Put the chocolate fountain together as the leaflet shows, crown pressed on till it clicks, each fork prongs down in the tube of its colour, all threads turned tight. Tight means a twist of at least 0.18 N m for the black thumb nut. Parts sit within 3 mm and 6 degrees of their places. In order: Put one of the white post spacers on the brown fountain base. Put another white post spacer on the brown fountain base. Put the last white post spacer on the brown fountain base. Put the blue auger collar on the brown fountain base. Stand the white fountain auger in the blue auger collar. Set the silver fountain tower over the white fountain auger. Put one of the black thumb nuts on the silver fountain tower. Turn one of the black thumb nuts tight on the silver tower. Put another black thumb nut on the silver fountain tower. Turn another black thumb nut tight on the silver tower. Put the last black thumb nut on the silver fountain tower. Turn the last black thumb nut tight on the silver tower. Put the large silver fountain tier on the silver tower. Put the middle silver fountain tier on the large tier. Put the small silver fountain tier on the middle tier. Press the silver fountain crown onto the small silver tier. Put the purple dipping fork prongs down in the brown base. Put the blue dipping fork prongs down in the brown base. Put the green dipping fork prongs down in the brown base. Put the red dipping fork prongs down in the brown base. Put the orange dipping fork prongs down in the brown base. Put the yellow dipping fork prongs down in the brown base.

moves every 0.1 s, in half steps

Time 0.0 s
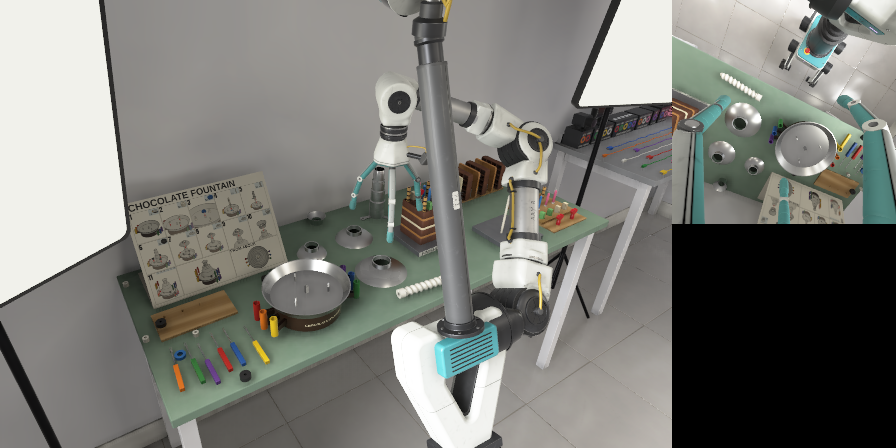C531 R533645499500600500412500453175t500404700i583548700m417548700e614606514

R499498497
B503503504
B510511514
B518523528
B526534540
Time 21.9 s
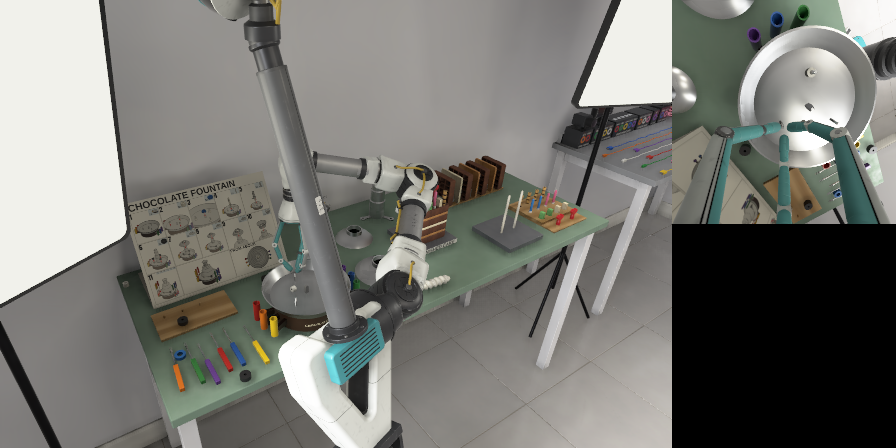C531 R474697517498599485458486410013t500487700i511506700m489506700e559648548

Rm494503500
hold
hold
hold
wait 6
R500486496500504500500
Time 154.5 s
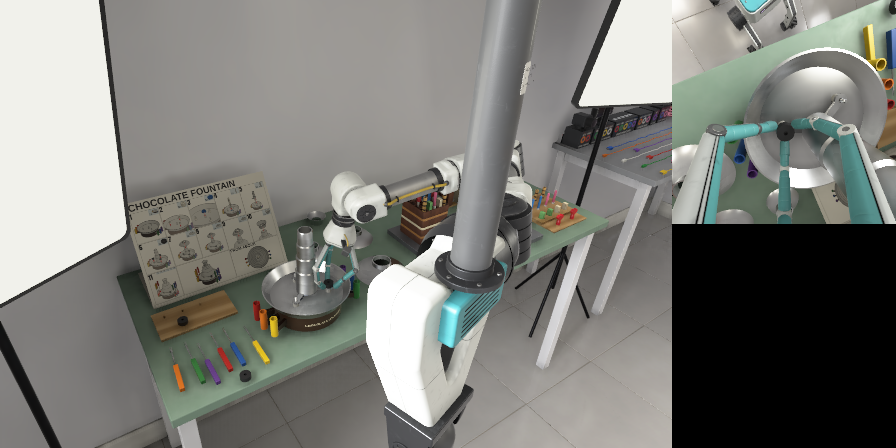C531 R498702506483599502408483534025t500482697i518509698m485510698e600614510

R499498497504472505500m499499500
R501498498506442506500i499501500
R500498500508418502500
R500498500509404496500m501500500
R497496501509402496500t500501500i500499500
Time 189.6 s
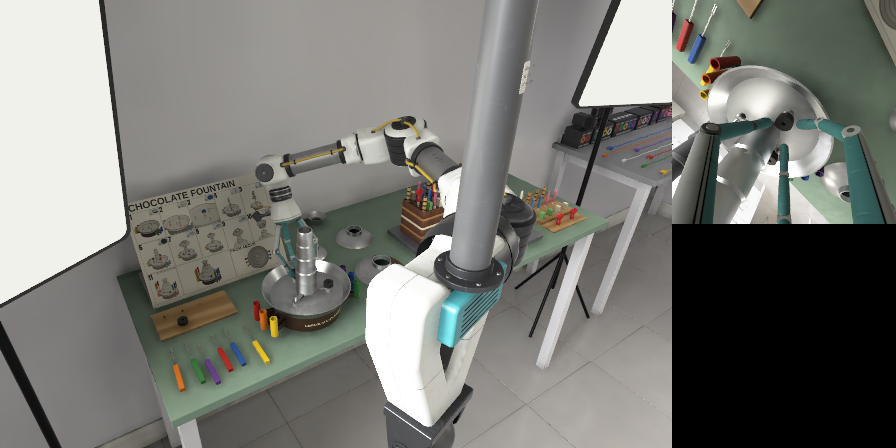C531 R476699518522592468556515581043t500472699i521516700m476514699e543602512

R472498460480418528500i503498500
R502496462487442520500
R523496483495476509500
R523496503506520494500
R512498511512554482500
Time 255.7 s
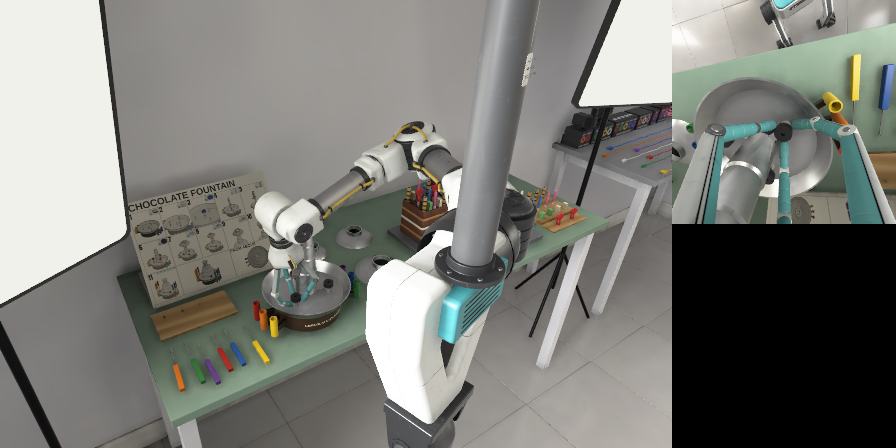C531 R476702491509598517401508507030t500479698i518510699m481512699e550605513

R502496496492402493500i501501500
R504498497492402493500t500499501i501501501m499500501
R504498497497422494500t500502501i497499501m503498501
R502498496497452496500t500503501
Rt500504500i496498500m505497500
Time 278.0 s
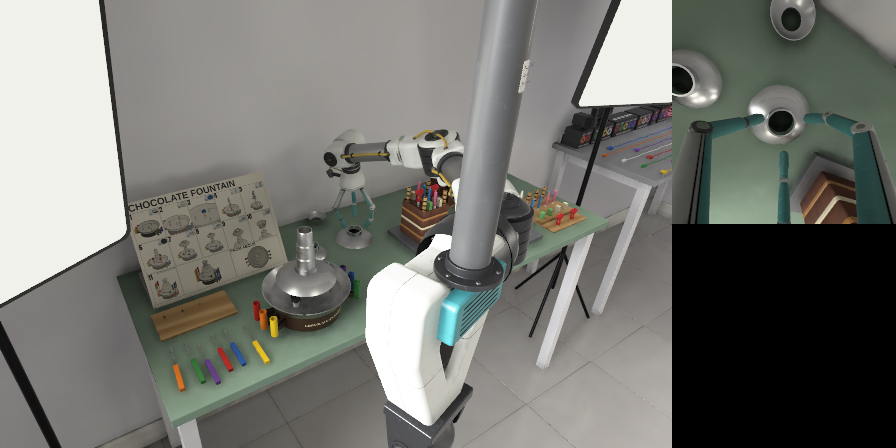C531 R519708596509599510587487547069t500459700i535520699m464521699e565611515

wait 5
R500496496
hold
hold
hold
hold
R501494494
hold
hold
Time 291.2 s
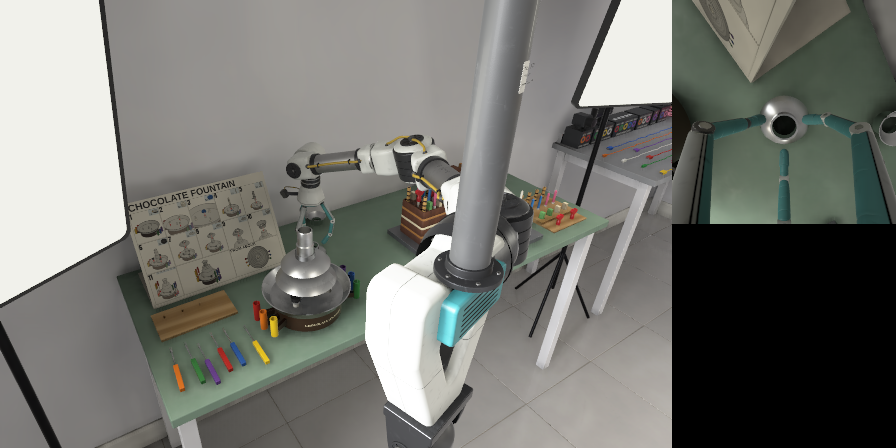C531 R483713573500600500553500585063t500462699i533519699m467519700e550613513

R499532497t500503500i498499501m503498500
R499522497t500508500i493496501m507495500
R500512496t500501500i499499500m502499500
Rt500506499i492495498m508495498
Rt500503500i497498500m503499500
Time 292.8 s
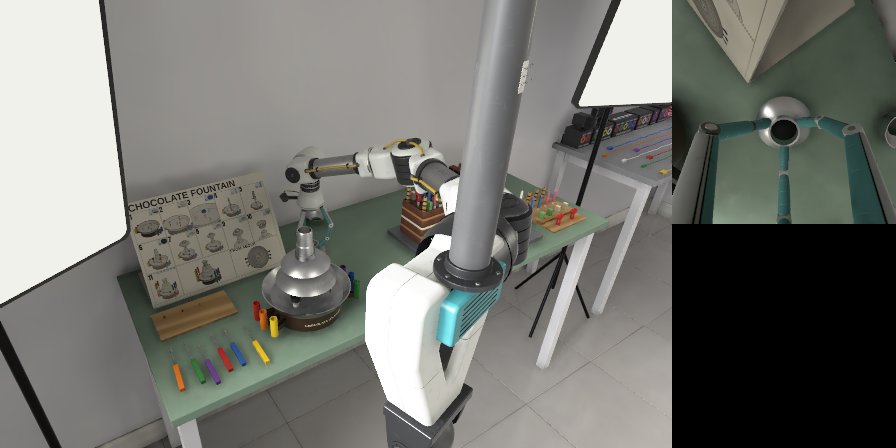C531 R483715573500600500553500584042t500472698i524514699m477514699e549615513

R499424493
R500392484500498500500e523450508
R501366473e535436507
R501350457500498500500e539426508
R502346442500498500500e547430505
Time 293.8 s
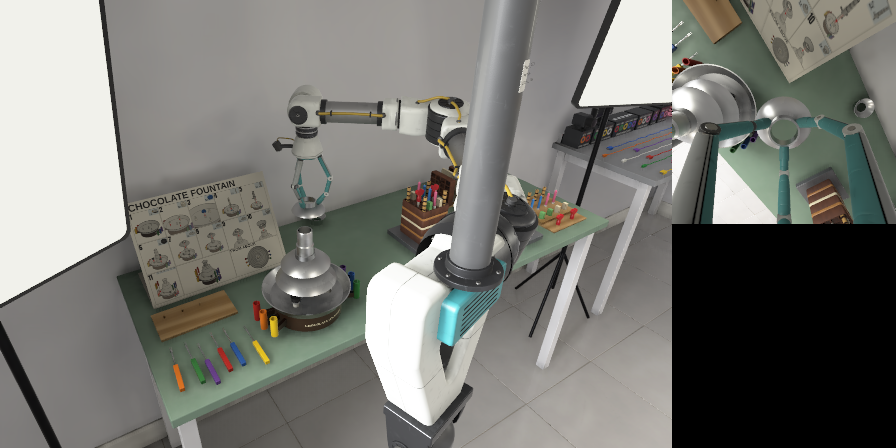C531 R483665554500600501550499586042t500472698i524514699m477514699e568590514

R499392372498494499500t500513497i480490494
R499406363498494499500
R498418356498494499500
R501440355498492499500e514468491
R499464363
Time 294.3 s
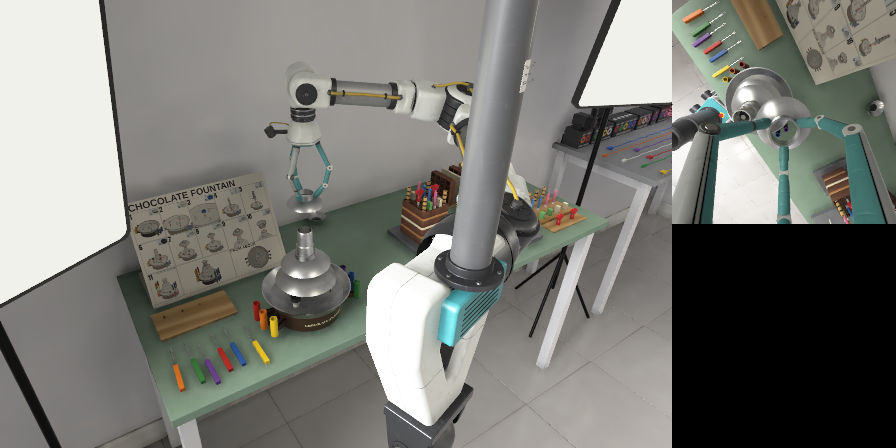C531 R482643523500600501546499589042t500472698i524514699m477513699e573581512

R499494384498494499500
R498520410
R499536438
R501540464
R501530482
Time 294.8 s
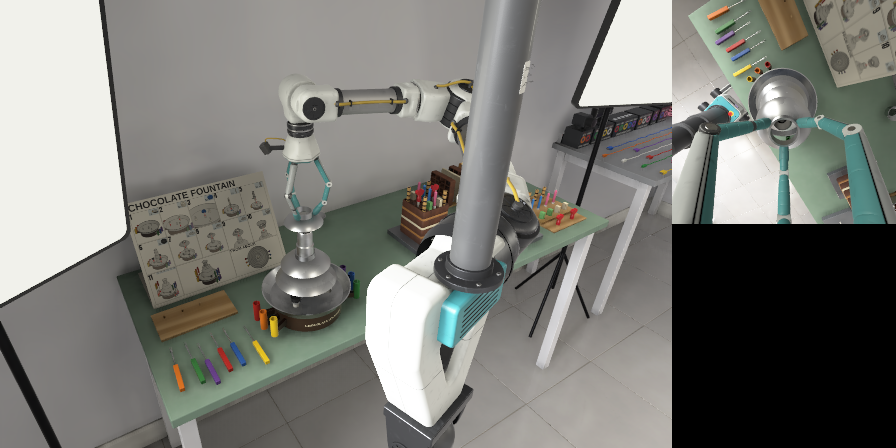C531 R482646505500600500543499590042t500472698i524514699m477513699e573581512

R500516491
R500506496
R500500496500498500500
hold
hold
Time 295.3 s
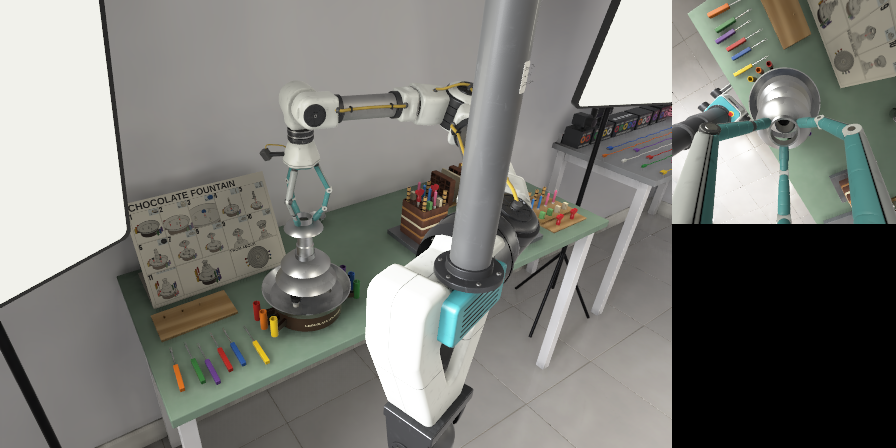C531 R482649504500600500543500590042t500472698i524514699m477513699e573582513

hold
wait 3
R501508498503500499500
R503522499504500497500
R504546497504500497500
R502562496
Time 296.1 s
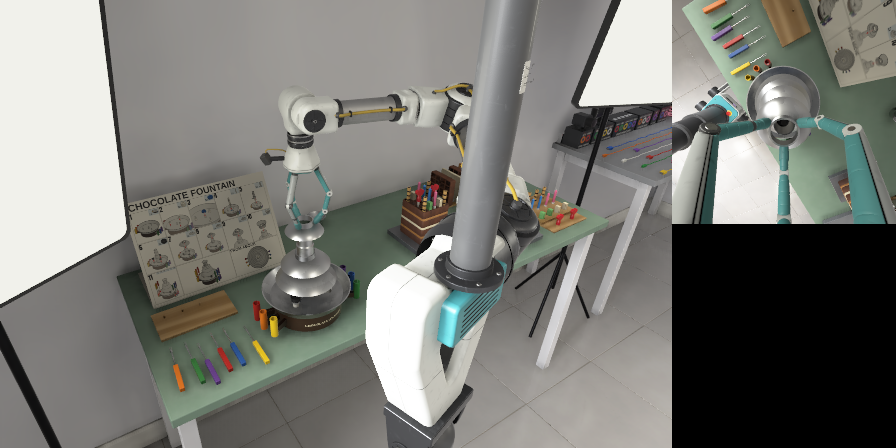C531 R482653505501600501543498590042t500472698i524514699m477513699e573583513

R502564496i481489494m520489493e500522504
R501556498
R499542497
R500532496t500510498i485492496m515492496
R499518497t500503500i495497499m505497499
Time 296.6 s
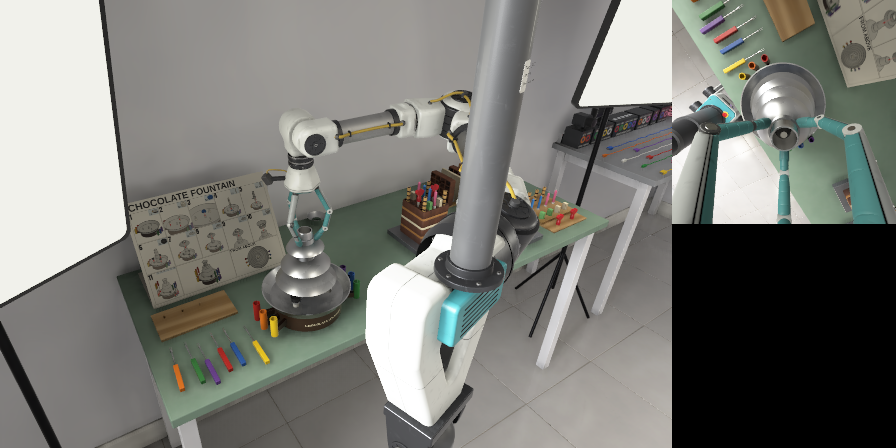C531 R482665505502600502543498590042t500472698i524514699m477514699e572587514

Rt500499500i500501500m499500500
R502502496t500499500i501501500m499501500
Rt500498500i501501500m499501500
Rt500498500i502501500m498501500
R499498497t500496500i503502500m497502500
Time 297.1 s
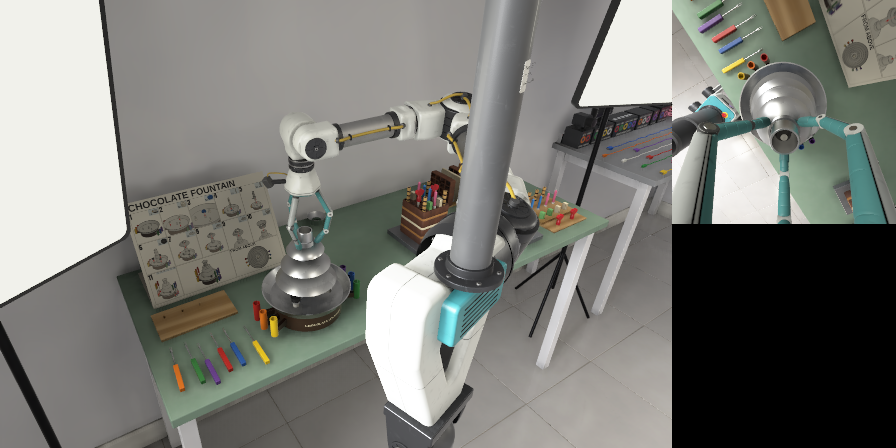C531 R483666505501600502543498590048t500469699i526516699m475515699e572588514

Rt500498500
Rt500498500i503501500m496502500
R499492497t500499500
R499482497t500498500
R500462496
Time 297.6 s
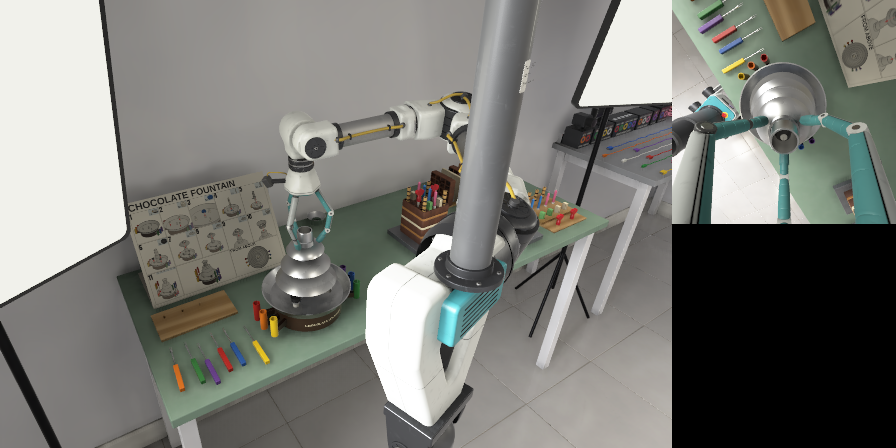C531 R483665505501600502543498590056t500466699i530517699m470518699e572588514

R500442496
R500424496t500494500i505503500m495503500
R499416497t500489500i510506500m490506500
R500422496
R502440496501500498500
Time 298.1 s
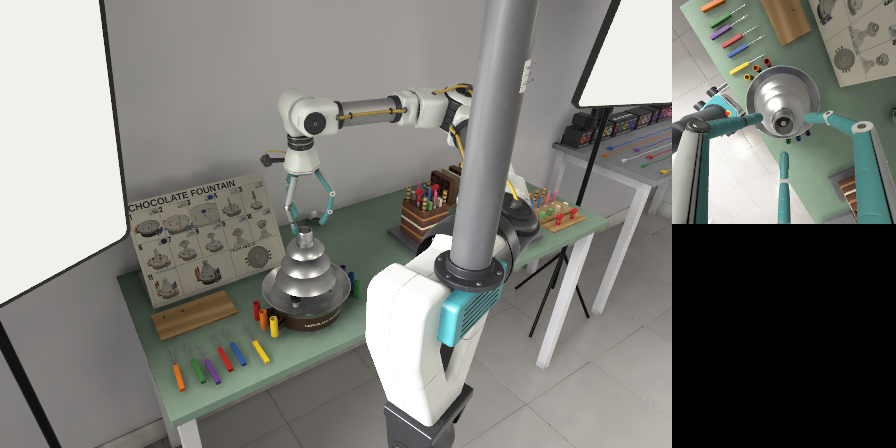C531 R482651505501600502543498590076t500455699i538522699m462522699e573582513

R500460496
Rm499500500
hold
hold
hold
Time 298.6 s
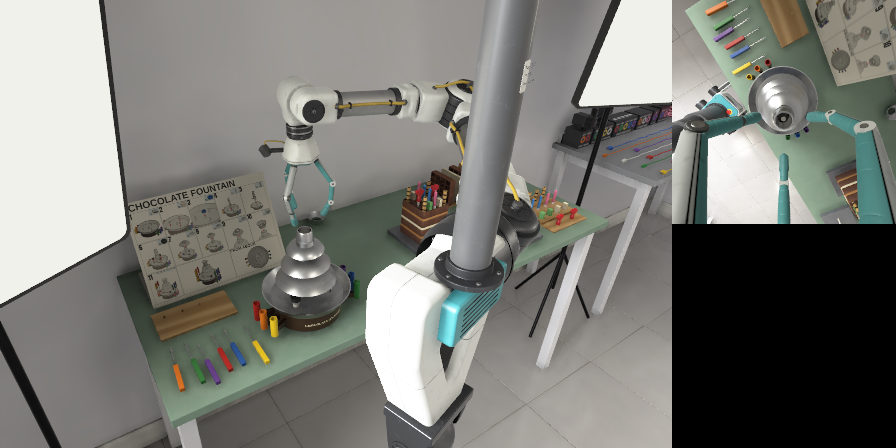C531 R483646505502600502543497590079t500454699i540523699m460523699e572581512

B500497502
B501487508
R503498499 B502473516
B502460523
B503450528
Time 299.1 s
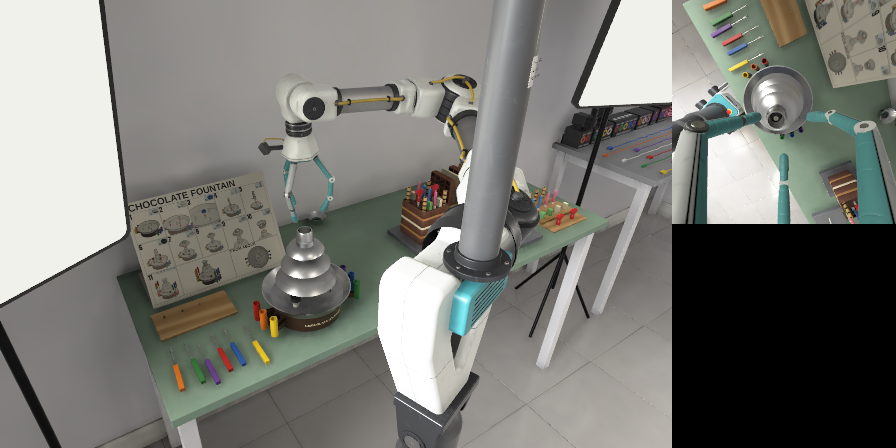C531 R483646510502600503538497593079t500454699i540523699m460523699e573581522

B504445531
B504445531
B503450529
B503458525
B503469519
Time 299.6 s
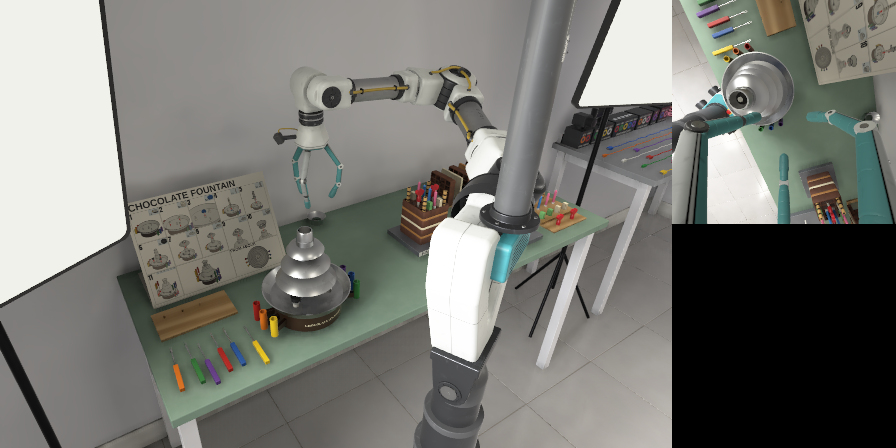C531 R488647528501600502528498596079t500454699i540523699m460523699e574581547

B502482511
hold
hold
hold
hold
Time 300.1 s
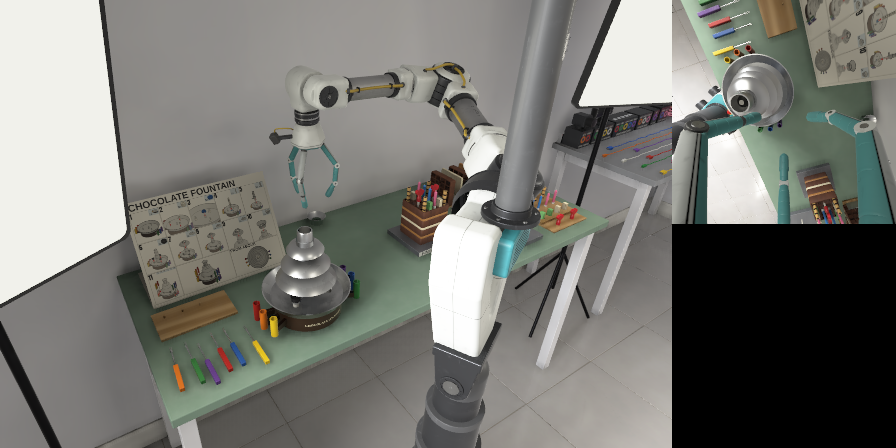C531 R485646526502600503526497596079t500454699i540523699m460523699e571580550

hold
hold
hold
hold
hold
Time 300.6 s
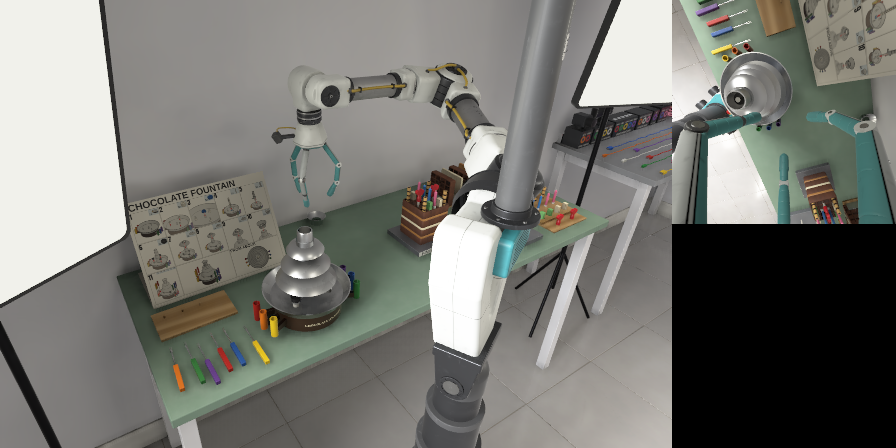C531 R487646529501600502527498596079t500454699i540523699m460523699e573581551

hold
R501504507502498501500
R502512522502494501500
R501530548504488502500
R501544573505482503500
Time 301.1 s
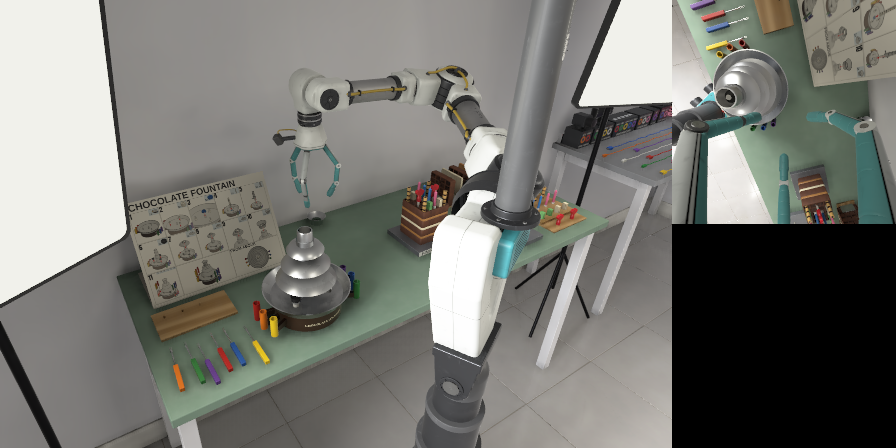C531 R486649534501600503522496597079t500454699i540523699m460523699e574582552

R501562603507476504500
R502574622507470504500
R501582632509468505500e531542510
R501586637509468505500
R503586638512468504500
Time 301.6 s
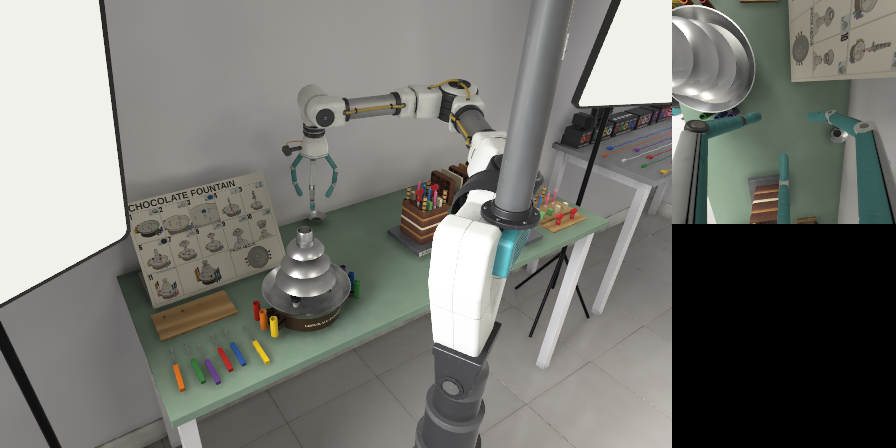C531 R486666561497600508501492600079t500454699i540523699m460523699e580591554

R503588638512466504500
R501588637512466504500
R501588637512466502500
R502588635514468503500e486538501
R502590635514468503500e473534499
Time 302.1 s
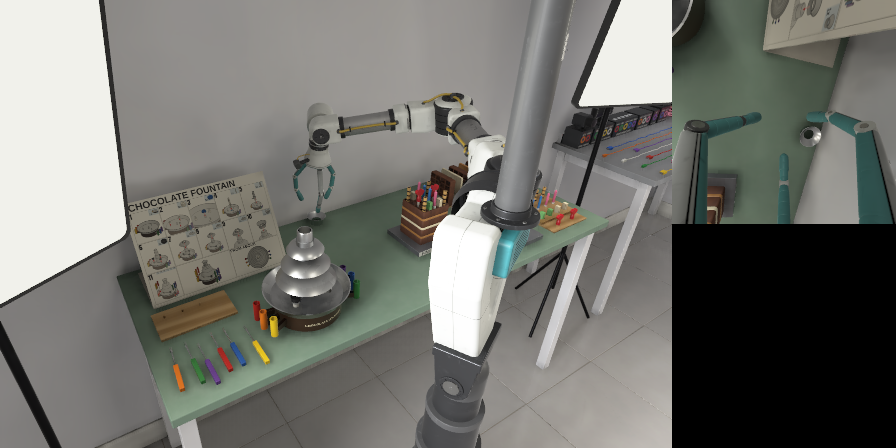C531 R486686592492599514476485596079t500454699i540523699m460523699e580600555

R500590634514468503500
R500590630512468502500
R502586615512472502500
R501576594511476501500
R500558564509484500500
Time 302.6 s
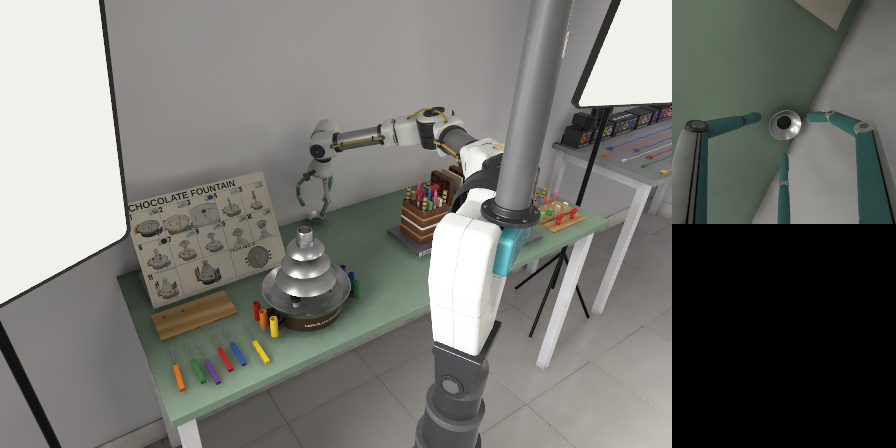C531 R486705618488597519457478588079t500454699i540523699m460523699e570609554

R501540537506490501500
R500520516
hold
R501498498
hold
hold
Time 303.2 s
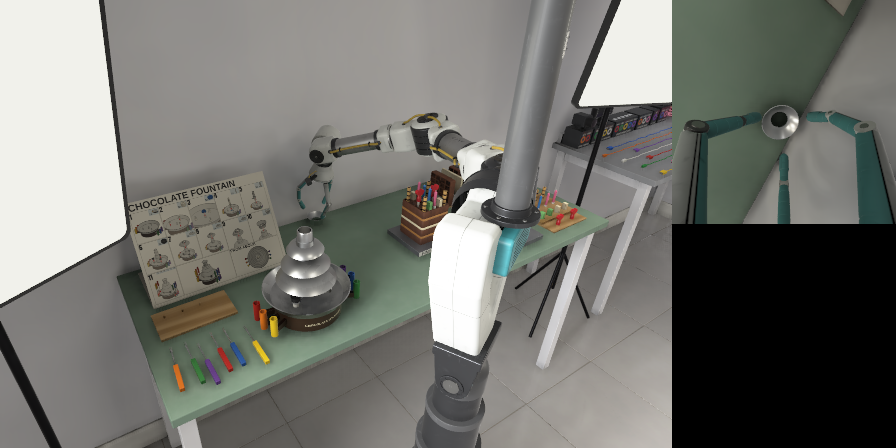C531 R486710622487597521455476586079t500454699i540523699m460523699e567613553

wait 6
R504496497
hold
hold
hold
hold
R499506497
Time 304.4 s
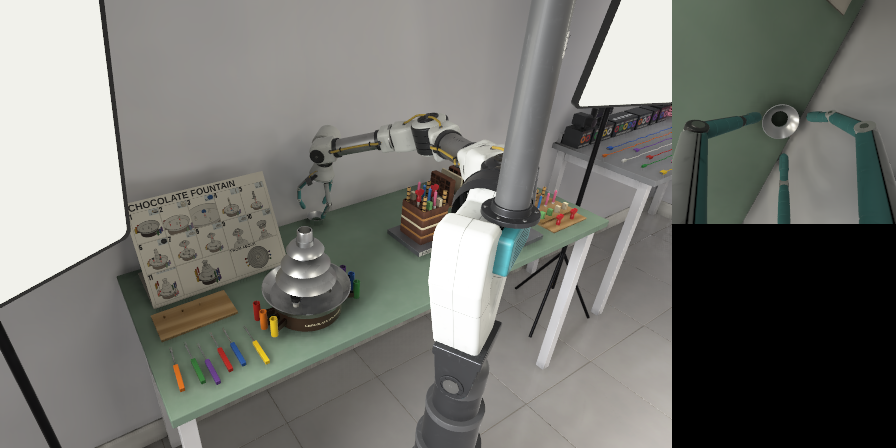C531 R486710622487597521455476586079t500454699i540523699m460523699e567613553

R499518497
R499532497
R501540498
R501538498
R500534496t500502500i498499500m502499500
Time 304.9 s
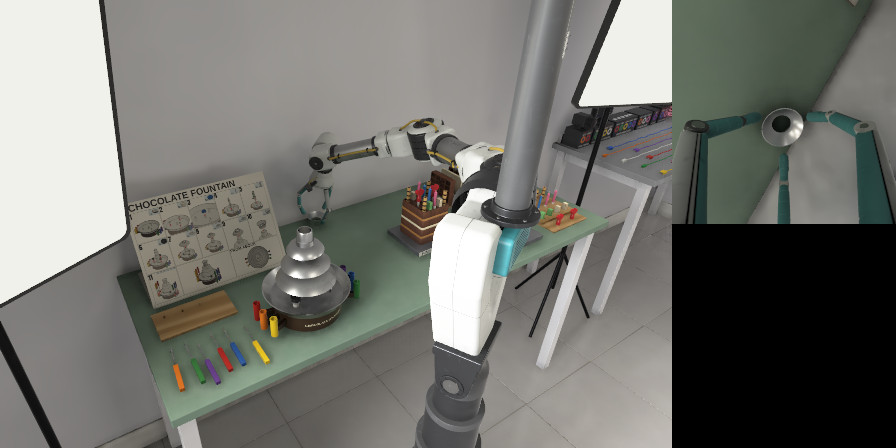C531 R486716623487597521455476586079t500454699i540523699m460523699e564617552

R500522496t500508500i493496500m507496500
Rt500512500i490494500m510494500
R502502496t500511500i490494500m510494500
Rt500511500i490494500m510494500
Rt500503500i495497499m505497499
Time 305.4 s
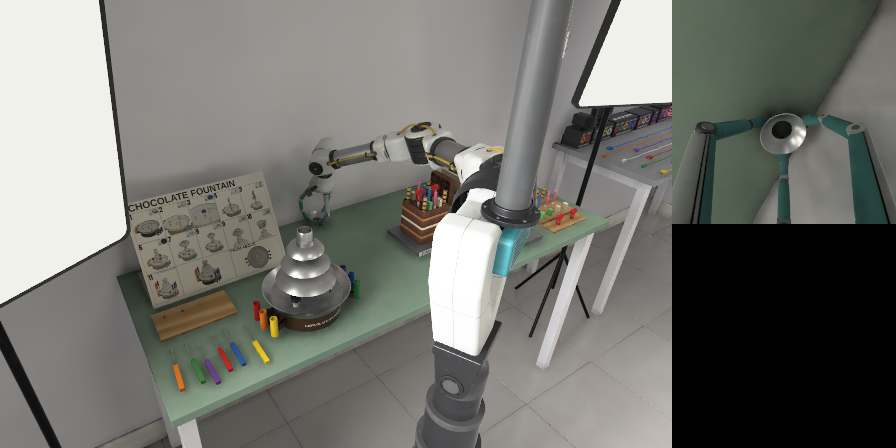C531 R486720623487597521455476586052t500468699i528516699m472516699e563619551

Rt500507498i489494497m511494497
Rt500512497i484491495m516491495
Rt500513496i483491495m517491495
Rt500516497i481489495m519489495
Rt500515497
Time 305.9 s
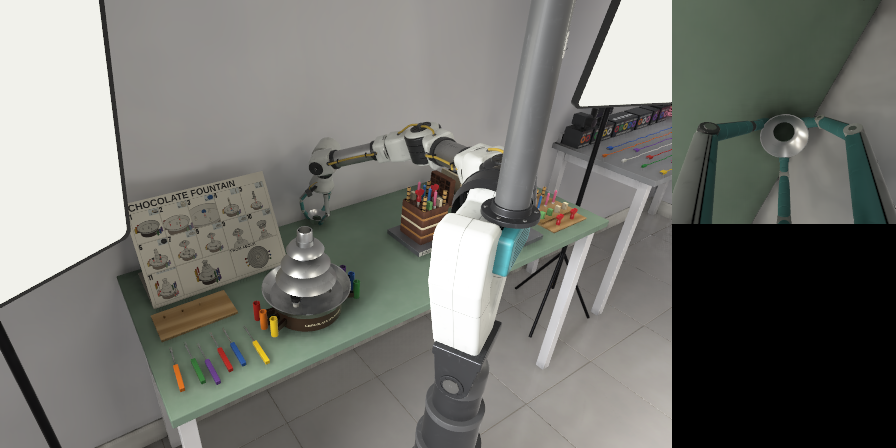C531 R486720623487597521455476586043t500472698i524514698m476514698e563619551

Rt500514497
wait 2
R503488495
R503482495e494494503
R502472496e496486503
R502464492
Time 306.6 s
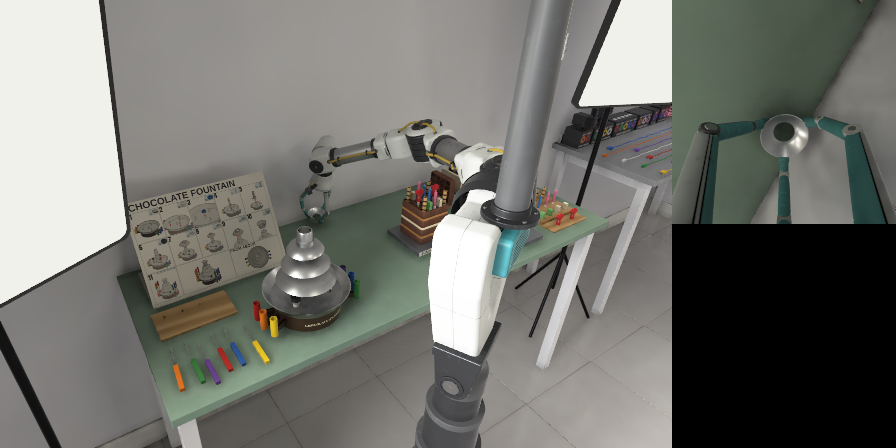C531 R486717623487597521455476586043t500473698i524514698m476514698e564617552

R501450478501500498500
R501440457499498497500
R498424428497498496500
R498412403495498497500
R496404382493496496500
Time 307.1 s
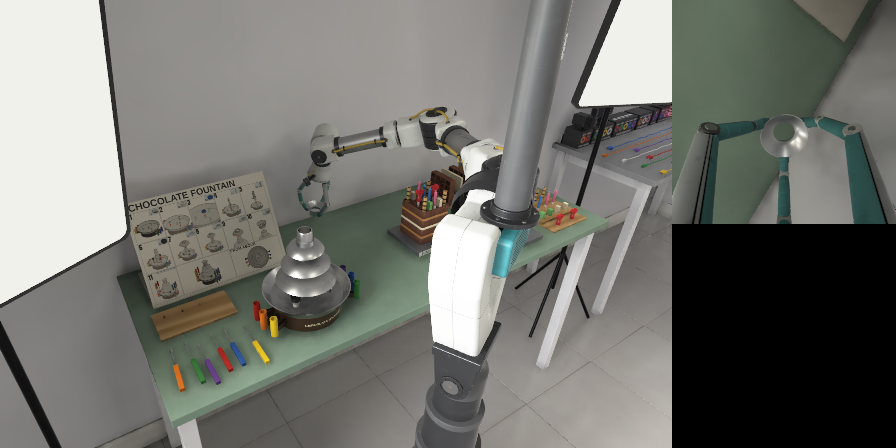C531 R485703610489597519453478586043t500473698i524514698m476514698e572609554

R497402371493496496500e546454507
R495404366492496493500e538454502
R496406364492496493500e527458501
R497408362492496493500e518462501
R496408361492496493500e508462498
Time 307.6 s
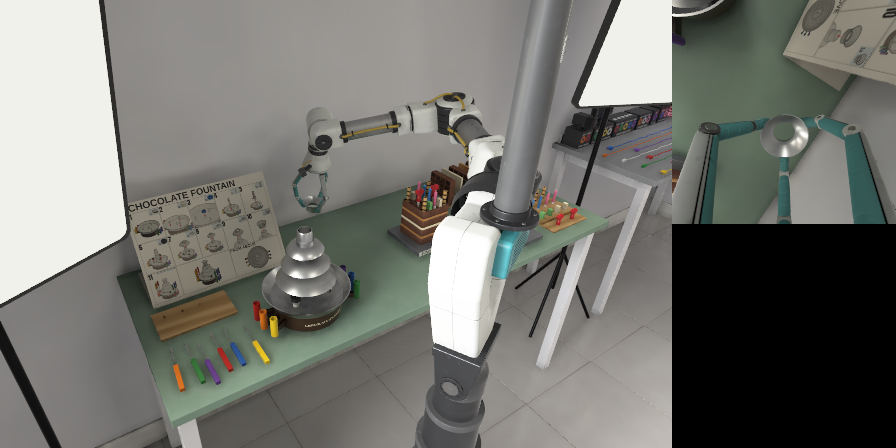C531 R485683581491599514450483585042t500473698i524514698m476514698e581600555

R497410359492496493500
R497412359492496493500
R495414358491496495500
R496416357491496495500
R496420357492496493500e473460492
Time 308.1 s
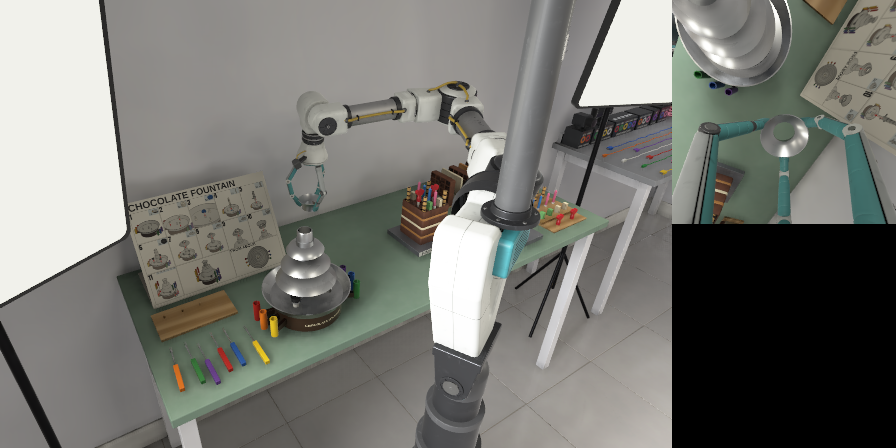C531 R484667554494599510447489584042t500473698i524514698m476514698e580592554

R497424355492496493500e465458490
R496426352492496493500e461456488
R497432350491496495500e456458485
R497444355491496495500e452462483
R496458364491496495500i481488494m518488494e450468482
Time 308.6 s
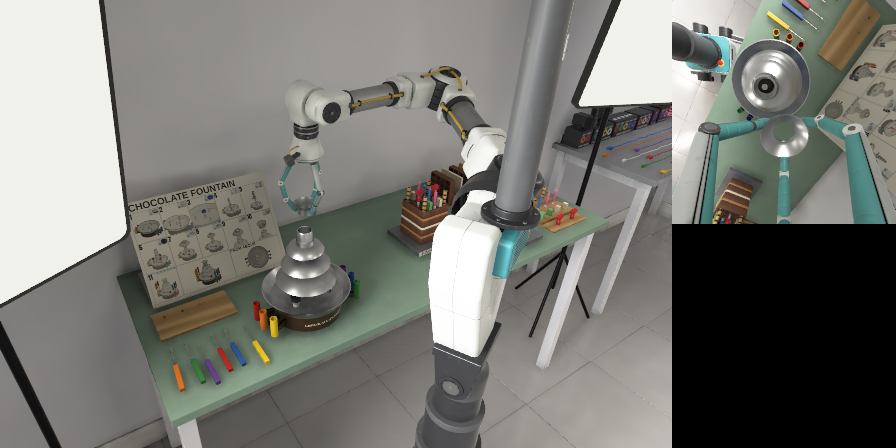C531 R483651520498600504444496583042t500473698i524514698m476514698e570583551

R497480384491496495500
R498502410
R499518443
R502526467
R501520485498500499500
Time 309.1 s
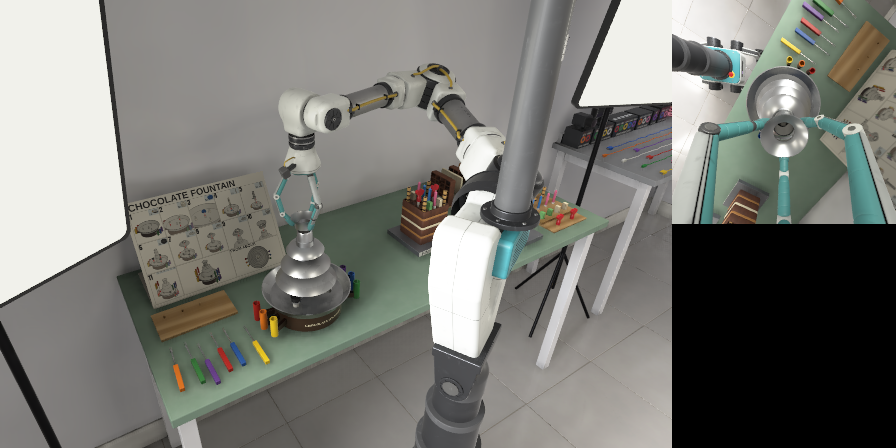C531 R482653504500600501443499582042t500473698i524514698m476514698e562581549

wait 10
R499498497
hold
hold
hold
R502502496509500505500
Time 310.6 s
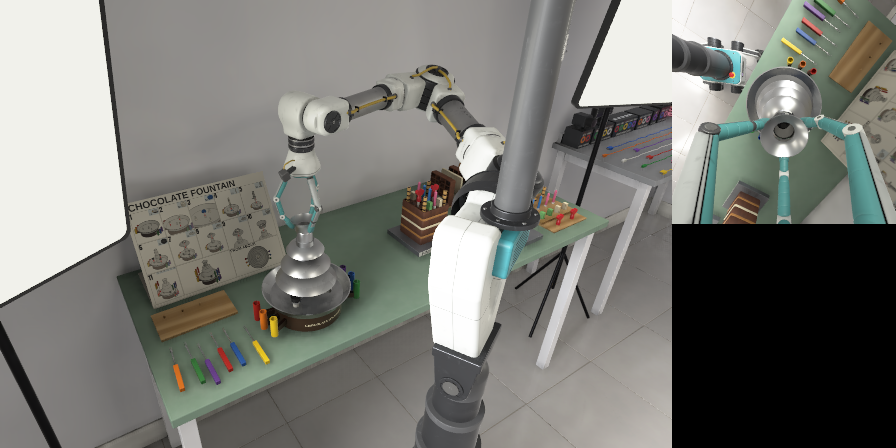C531 R482654504500600500443500582042t500473698i524514698m476514698e562581549

R503506495515500510500
R504512493513500509500
R503514495508500507500
R502512496
hold
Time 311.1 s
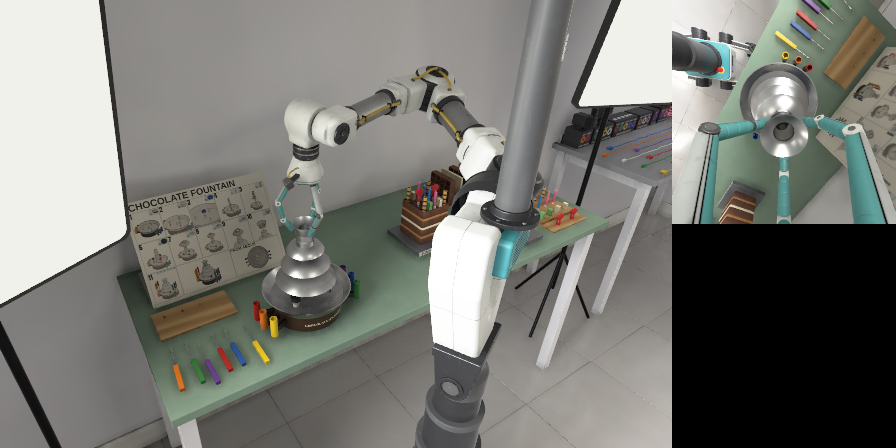C531 R482657505495600507443491582042t500473698i524514698m476514698e562582549

hold
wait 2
R499500497t500525493i468480487m533481487
R499502497t500539485i452471474m549471474
Rt500541484i450469472m551470472
Rt500541484i450469472m551470472
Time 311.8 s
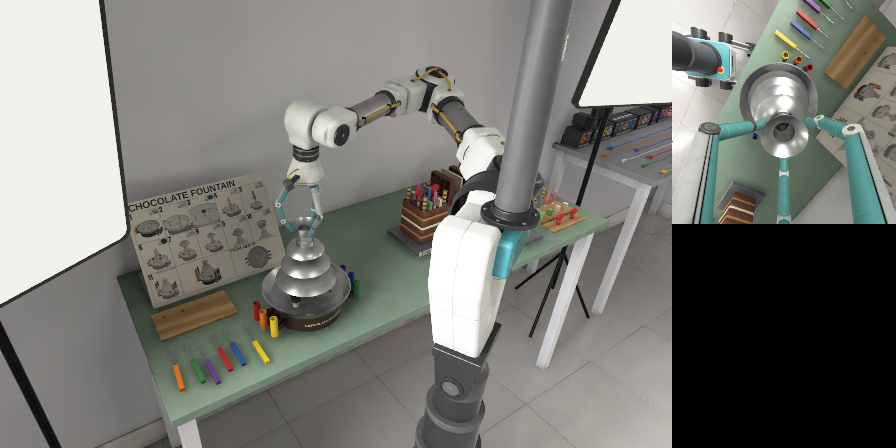C531 R482658505495600507443491582041t500474698i523514698m477514698e562582549

R500504496i450469472
R499512497
R499520497
R501528498
R501534498
